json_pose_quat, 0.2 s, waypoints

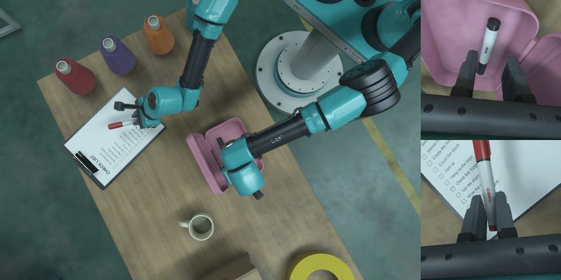R 879 -279 77, 48 -32 -82, -57 -82 -1, 15. L 780 60 72, -9 -24 -97, 95 -32 -1, 35. Camera 869 33 1128, -10 -8 -99, -68 74 1
{"right": {"position": [0.879, -0.279, 0.077], "rotation": [0.087, 0.909, -0.286, 0.290], "gripper": 0.015}, "left": {"position": [0.780, 0.060, 0.072], "rotation": [0.073, 0.804, 0.581, -0.107], "gripper": 0.035}}

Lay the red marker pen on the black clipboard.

{"right": {"position": [0.922, -0.294, 0.070], "rotation": [0.066, 0.928, -0.217, 0.296], "gripper": 0.000}}
